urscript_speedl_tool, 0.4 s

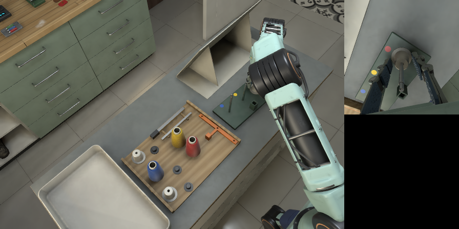R 268 908 707, 0 100 0, 100 0 -2, 50. Base. Camera 968, -8 84 53, 100 9 0

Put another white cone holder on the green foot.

speedl(in_tool([0.000, -0.003, -0.192, 0.00, 0.00, 0.00]), a=5)
rq_move(163)
set_base([0.000, 0.000, 0.000])
